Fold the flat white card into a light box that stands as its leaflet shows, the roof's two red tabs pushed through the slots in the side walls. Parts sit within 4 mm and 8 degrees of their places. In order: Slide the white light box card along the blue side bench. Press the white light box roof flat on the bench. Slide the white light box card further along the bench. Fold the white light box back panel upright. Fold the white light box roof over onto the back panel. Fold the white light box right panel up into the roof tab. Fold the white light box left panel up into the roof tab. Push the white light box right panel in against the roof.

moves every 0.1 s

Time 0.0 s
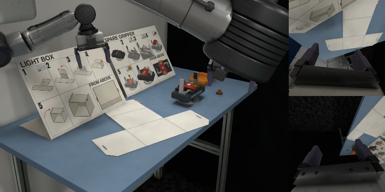C523 R562575450507594533406495534094e541522356 L458586534514599492594489531094e378566511

hold
hold
L502501500501502499500
L506502499502506499500e505502496
L510503498503510498500e509503493
L514505496504514497500e510504491
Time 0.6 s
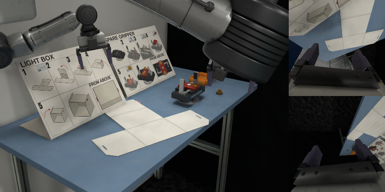C523 R562575450507594533406495534094e541522356 L460587534516599494596486522094e380566510

L516506496505517497500e512504489
L518507495507520496500e514505486
L521507493508523496500e516505484
L522508492509525497500e518505483
L523507492510527497500e519504482
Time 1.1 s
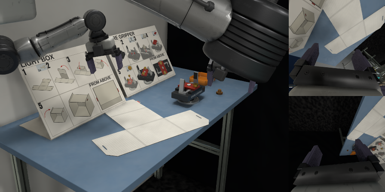C523 R562575450507594533406495534094e541522356 L471591531520598500596480481094e388569502

L524506491510528497500e519504481
L524506490511528498500e519503480
L523506490511527498500e518502480
L521505490511526499500e517501481
L519503490511525500500e516501482
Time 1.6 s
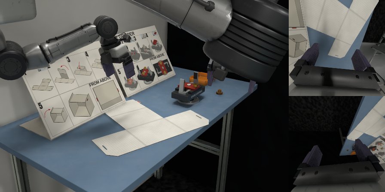C523 R562575450507594533406495534094e541522356 L483594526526596507572486432094e399570492

L518502490510523500500e515500483
L515502491508519500500e512500486
L512502492507515501500e510499488
L509501494506512501500e508499491
L506500496504508500500e505500494
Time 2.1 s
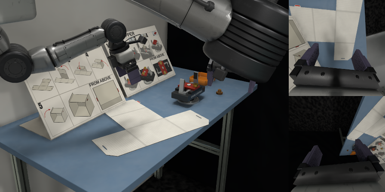C523 R562575450507594533406495534094e541522356 L491595521528595512544499410094e405570485

L503501498502504500500e502500497
hold
hold
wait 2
R499500501
R496500504502500502500
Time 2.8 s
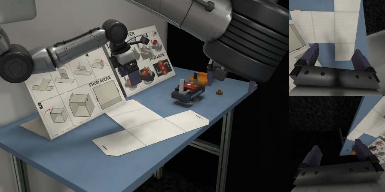C523 R562575451507594533406494534094e541522356 L492595521528595513541500409094e405570484

R491501509505499504500
R486501514507499506500e500503503
R480500519509499508500e500504504
R476498524512499511500e500505505
R471497528514499513500e499507506
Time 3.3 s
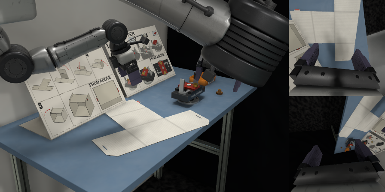C523 R553575459493588547408477531094e541525358 L492595521528595513541500409094e405570484

R469493530516500515500e499508507
R466490533518502518500e498510508
R465486535519503520500e498511510
R465482537520505522500e498511511
R467478537520507523500e498512512
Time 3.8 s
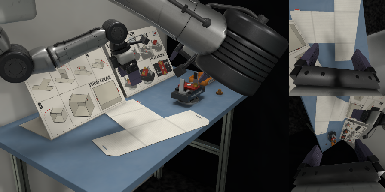C523 R534569478470561573424438520094e540530363 L492595521528595513541500409094e405570484

R470474536520509525500e497513513
R475473534519512527500e497513514
R481474532517514529500e496514515
R487476531514517530500e496514516
R493481528511519530500e495514517
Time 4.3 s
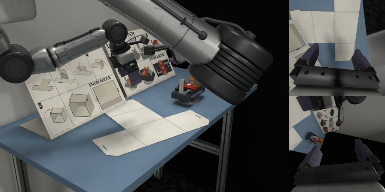C523 R522555496471517594470405508094e538537371 L492595521528595513541500409094e405570484

R497488525508520530500e495514518
R501498522503521530500e494513519
R502508519499522530500e494513519
R501517515494523529500e494512520
R498527511489522528500
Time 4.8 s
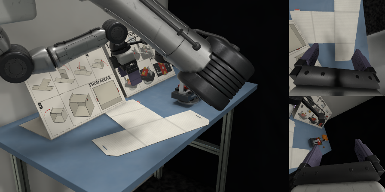C523 R522555508506507600529404505094e535544382 L492595521528595513541500409094e405570484

R493535506485520526500 L500499500
R487541501482519525500
R480544495478517522500
R474544489476514521500
R469539484475512521500e494506519
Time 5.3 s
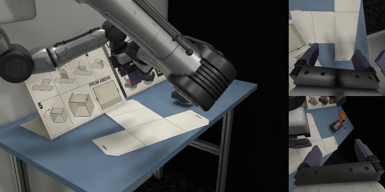C523 R513578507526549583571432518094e531550393 L492595521528595513541500409094e405570484

R465535479475511520500e496504519
R462530475474509518500e495504518
R461525472474506516500e494504516
R462520471475504513500e494504515
R465515470476502510500e494504515
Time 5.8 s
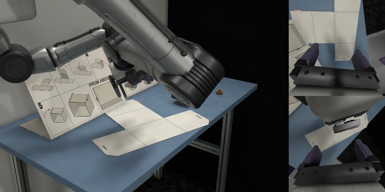C523 R495592494516585549590467529094e528552401 L492595521528595513541500409094e405570484

R468510470477500508500e495503513
R473506472479499507500e496502512
R477503474482499505500e496502510
R481500478485498504500e496502509
R485499481487498503500e497501507
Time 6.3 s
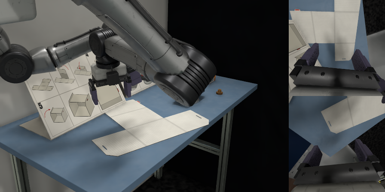C523 R479596478504599513592492538094e526553407 L492595521528595513541500409094e405570484

R489499485490498502500e498500506
R493499490493499501500
R496500495496500501500
R499500498
hold
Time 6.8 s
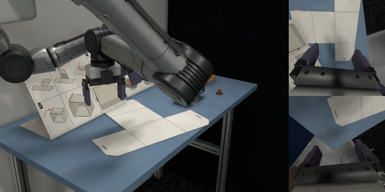C523 R474596472501600499591500541094e525554409 L492595521528595513541500409094e405570484

hold
hold
hold
B508500507
B523500520
B539500533
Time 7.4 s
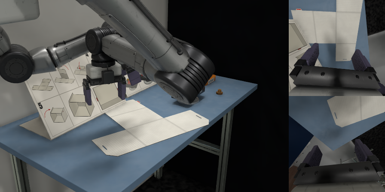C523 R475596476500600498590500543094e528554415 L491596525528595513544500410094e406570487

B548499540
B550497542
B544496537
B532496527
B515498513
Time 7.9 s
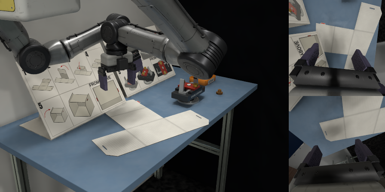C523 R482596506501600499584500555094e542554451 L491595556526595518556500417094e412570505

hold
hold
hold
hold
hold
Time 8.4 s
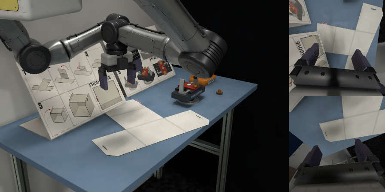C523 R482596506501600499583500555094e542554452 L491595556526595518556500417094e412570505

hold
R500512500 L499512500
R499525501 L499525501
R498536500 L498537500
R498544500 L498543500
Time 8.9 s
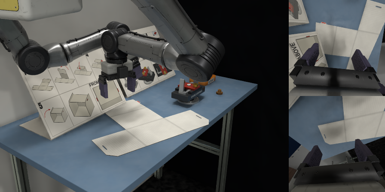C523 R481606506501600499583500555094e540556450 L490605556525595517556500417094e410571505

R499544500500499500500 L499544500
R498540500 L499540500
R499531501 L499531501
R500520500 L499520501
R500510500 L500510500
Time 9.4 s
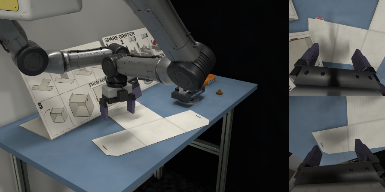C523 R481625506501600498583500556094e535561448 L490624557525595518556500417094e410571504

R500504500 L500504500
hold
R500500500 L500500500
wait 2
L500500500
R500500501500500500460 L499500500500500500460
R500503503500500500460 L496501500501498500460
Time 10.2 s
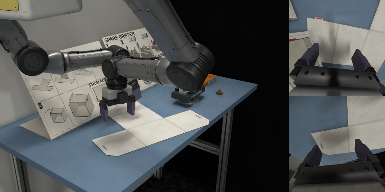C523 R481626506501600499583500556094e534561448 L490625557526595518556500417094e410571504

R499506505500500500460 L492501499503497500460
R499507507500500500460 L487502498506495500500
R499509509500500500460 L485503498507494500500
R498510511500500500460 L482504498508493501460
R499512513500500500460 L480503499509492501460
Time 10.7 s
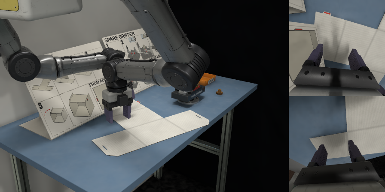C523 R480630511501600498583500556056e531562451 L483626556523593530564509424069e404575498

R499513514500500500460 L478503498510492500460
R498514514500500500460 L478503497510492500460
R498514513500500500462 L478504497510492501460
R499514511 L479505498510492500460
R500513508 L481511498508492500467
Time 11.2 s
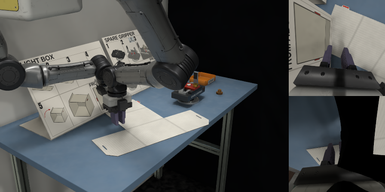C523 R479637517501600498583501556016e525564457 L472628555517586548574521436028e394579489

R500513505 L482517499507494501500
R500512503 L488520501504497501500
R499510502 L494520502
R500508501 L498516502
R500506500 L499512501
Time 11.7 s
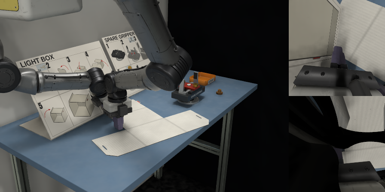C523 R479644520501600498583500556000e521565458 L465637555512582556578527443000e393579487

R500504499 L499507500
R500503500
R500503500
R500503500
R502503498 L500500500
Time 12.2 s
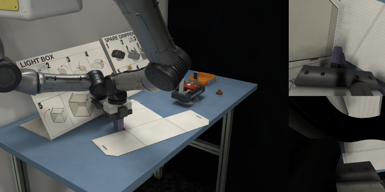C523 R479645519501600498583500556000e520565458 L465640555512582556578527443000e393579487

R503503496
R505503493 L501500499
R506503491 L502501497
R506503490499500499500
R506503491 L501501497
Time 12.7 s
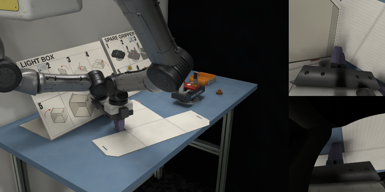C523 R480645518500600499583500556000e522565456 L465640554513582556578527443000e393579487

R507503491e506498497 L501501498
R507503490e507498497
L500501500501499500500
R505503493
hold
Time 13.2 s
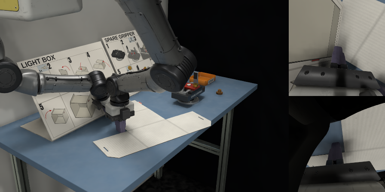C523 R481645516500600500583500556000e524565455 L466640553513582556579526444000e394579486

hold
R504503494 L498501503
L497501504
R505503494
R505503493 L497501505
L496501505
R506503493 L496501506
R506503492
L496501507
hold
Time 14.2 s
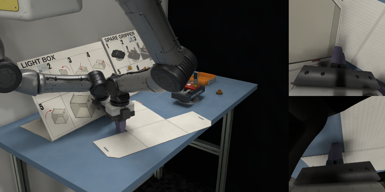C523 R482645516500600500583500556000e524565455 L466640553513582555579525444000e394579486

hold
R506503492
R507503492 L495501508
R507503491
L495500509
L494500509
R508504491 L494500510
R508504490 L494500511
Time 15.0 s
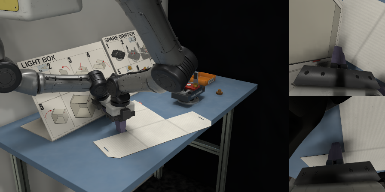C523 R482645516499600501582500557000e525565455 L466640553513583554579524443000e393579486

L493500511
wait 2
R508504490 L493500512
hold
R509504489 L492500513
hold
R509505488 L492501514
R509505488 L491501515
hold
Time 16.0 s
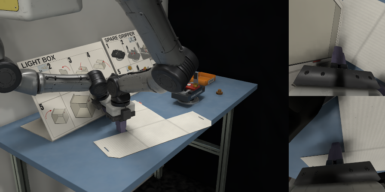C523 R482645516499600502582500557000e525565454 L466640554514583554579523443000e393579486

R510505487 L490501516
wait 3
L490501517
R511505486
L489501518
R511506486
L488501519
R512506485
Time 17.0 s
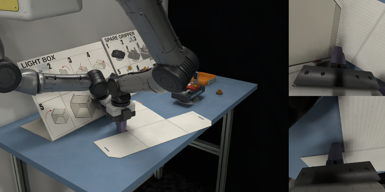C523 R482645516498600503582500557000e525565454 L466640554515584553579522443000e393579487

L488501520
hold
hold
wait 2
L487502518
hold
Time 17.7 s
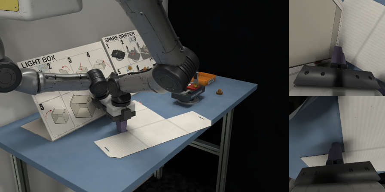C523 R482645516498600503582500557000e525565454 L466640554515584553579522443000e393579487

R512507484
hold
hold
L486503517
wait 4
R512507484
hold
hold
hold
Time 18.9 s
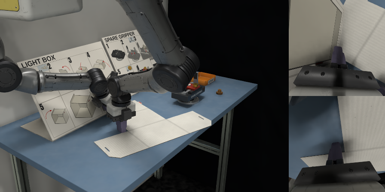C523 R482645516498600503582500557000e525565454 L466639555515583554579522443000e393579487

hold
hold
L485506514
hold
hold
hold
hold
L485506514
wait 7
R512507485
L485506515
hold
hold
hold
hold
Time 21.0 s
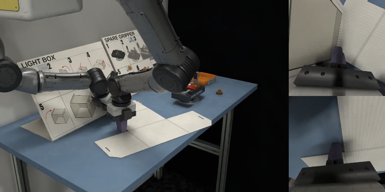C523 R483645516498600503582500557000e525565454 L466639556515583554579522443000e393579487

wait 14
L484506516
hold
hold
R512507484
hold
L484505517
hold
L483505517
R512508483
hold
hold
R513508483
hold
hold
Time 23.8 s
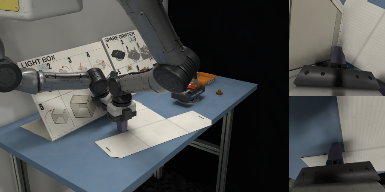C523 R483645516498600503582500557000e526565454 L466639556515583553579522443000e393579487

hold
hold
hold
hold
hold
hold
L483505518
hold
hold
hold
hold
hold
hold
hold
hold
R513508484
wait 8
L483505518
hold
hold
hold
hold
hold
hold
L483505519
hold
hold
hold
hold
hold
hold
hold
L483504518
hold
R513508484
hold
hold
R513508484495500496500
hold
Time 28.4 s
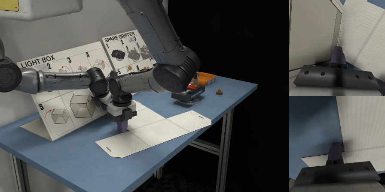C523 R483645517498600503582500557000e526565454 L466639556515583553579522443000e393579487

hold
hold
hold
hold
R514508484
hold
hold
hold
hold
R514508483
hold
hold
hold
hold
hold
hold
hold
R514508483494500496500
hold
hold
hold
hold
R515508483
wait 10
R515508482
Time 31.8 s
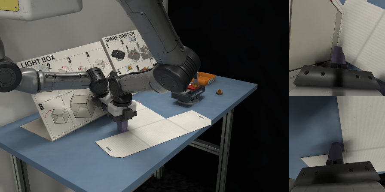C523 R483645517497600503582501558000e526564454 L466639556515583553579522443000e393579487

hold
hold
R515508482494500495500
hold
hold
hold
hold
L484504517
R515508483
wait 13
L484504518
hold
hold
hold
hold
hold
hold
hold
hold
hold
hold
hold
R515508483
hold
hold
hold
hold
hold
hold
L484504518
R516508483
hold
hold
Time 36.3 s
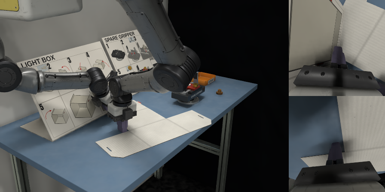C523 R483645517497600503581500558000e526564454 L466638556515583553579522443000e393579488

R515508483
hold
hold
R515508483495500496500
hold
L484504518
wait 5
R515508484
hold
hold
hold
L484503519
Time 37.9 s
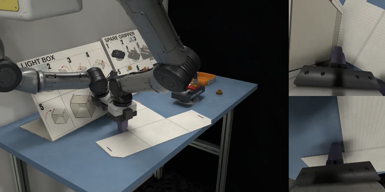C523 R483645517497600504581500559000e526564454 L466638556515583553579522443000e393579488

hold
hold
L484504518504501504500
hold
hold
hold
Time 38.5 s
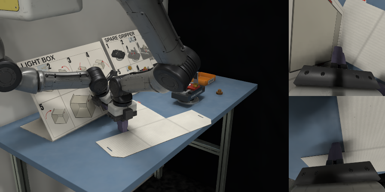C523 R483645517497600504581500559000e526564454 L466638557515583553579522443000e393579488

L484505517
hold
hold
hold
hold
hold
hold
hold
R515508484
hold
hold
hold
hold
hold
hold
hold
hold
hold
hold
L484507516
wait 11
R515508484494500495500
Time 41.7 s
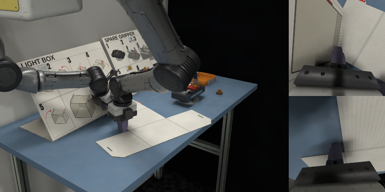C523 R483645517497600503581500559000e526564454 L466638557515583554579522443000e393579488

hold
hold
hold
hold
L483507516
hold
L483507517
R516508483
hold
hold
R516508482
hold
L483507518
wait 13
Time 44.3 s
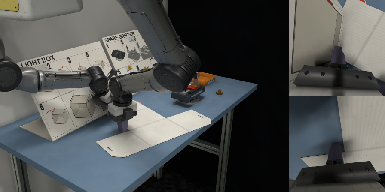C523 R483645517497600504581500559000e526564454 L466638557515583553579522443000e393579488

hold
hold
hold
hold
hold
R516508481
hold
R516508481494500496500
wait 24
R516509480
hold
hold
hold
hold
hold
hold
hold
hold
hold
hold
hold
hold
L482508517
hold
hold
hold
hold
hold
hold
hold
hold
hold
hold
hold
hold
hold
hold
hold
hold
hold
hold
R516509479
hold
hold
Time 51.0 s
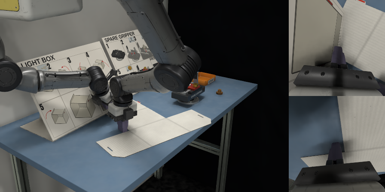C523 R483645517497600504580500560000e526564454 L466637557515583553579522443000e393579488

hold
hold
hold
hold
hold
hold
hold
hold
hold
hold
hold
hold
hold
hold
hold
hold
hold
hold
hold
hold
hold
hold
hold
hold
hold
hold
hold
R515509479
hold
hold
hold
hold
hold
hold
hold
hold
hold
hold
hold
hold
hold
hold
hold
hold
hold
hold
hold
hold
hold
hold
hold
hold
hold
hold
hold
hold
hold
hold
hold
hold
hold
hold
hold
hold
hold
hold
hold
hold
hold
hold
hold
hold
hold
hold
R515509478
R515509478494500495500
hold
R515509478493501495500
hold
hold
hold
hold
hold
hold
hold
hold
hold
hold
hold
hold
hold
hold
hold
hold
hold
hold
hold
hold
hold
hold
hold
hold
hold
hold
hold
hold
hold
hold
hold
hold
hold
hold
R515510478
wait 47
L483509516
hold
hold
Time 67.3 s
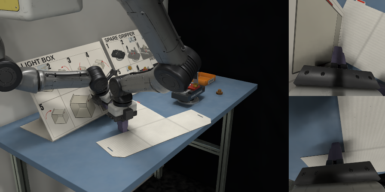C523 R483645517497600505580500560000e526564453 L466637557515583554579522443000e393579488

hold
R514510477
hold
hold
hold
hold
hold
hold
hold
hold
hold
hold
hold
hold
hold
hold
hold
hold
hold
hold
hold
hold
hold
hold
hold
hold
hold
hold
hold
hold
hold
hold
hold
hold
hold
hold
hold
R514510477
hold
hold
hold
hold
hold
hold
hold
hold
hold
hold
hold
hold
hold
hold
hold
R514510476
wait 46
R513510476
hold
hold
hold
hold
hold
hold
hold
hold
hold
hold
hold
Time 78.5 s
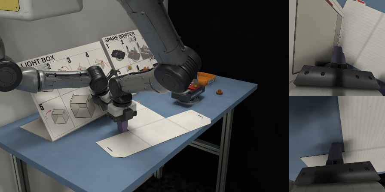C523 R483645517497600505580499560000e526564453 L466637558515583553579522443000e393579488

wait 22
R513510476
hold
hold
hold
hold
hold
R512509478 L484508515
R511508480494501497500 L486507514503500503500
R510508483 L487506512
R509507485495501497500 L489506511503501503500
R508506487496501497500 L490505509503501502500
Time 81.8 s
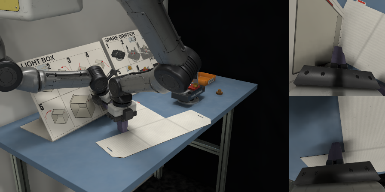C523 R483645516497600505580499560000e526564453 L466637558515583553580522444000e393579488

R507505489 L492504508
R506505491497500498500 L493504506502500502500
R505504493 L494503505501500501500
R505504494
hold
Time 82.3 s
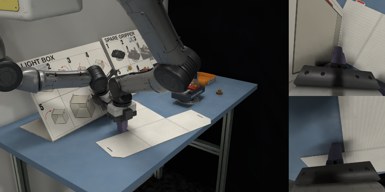C523 R483645516497600505580499561000e526564453 L466637557515584553580521443000e393579488

hold
R504504493499501499500 L494503505502501502500
R504504492 L493503503
R502504489498501499500 L492503501
R500504486 L490504499501501502500
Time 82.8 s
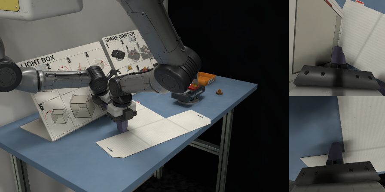C523 R483645516497600505580499560000e526565453 L466637557516583553579522443000e392579488

R497504483497502498500 L490503497501502502500
R496504482498503498500 L489503496501502501500
R495504480498503499500 L489503494501502501500
R494504478497503499500 L489503493502502501500
R493504476497503499500 L489503491502503501500e486501497
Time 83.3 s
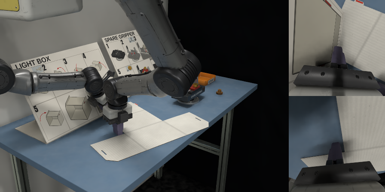C523 R479645511498600505582499557000e526566449 L463637552518583553577522440000e388580484

R491504475498503499500 L488503491501503501500
R490504475498503499500 L487503491501503502500
R490504474497504499500 L488503490501503501500
R490504473497504499500 L487503489502504501500
R489504472497503499500 L487503489502504501500
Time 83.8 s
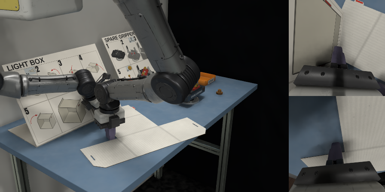C523 R472645502498600506586499552000e524569443 L459637544521583551573522435000e380581479

R489504473497503499500e499503488 L488503489501503501500
R490504474497504499500e499503489 L488503490501503501500
R490504474498504499500 L488503490502503501500
R489504474497503500500 L489503490502503501500
R491504475497503500500 L490503491501503501500
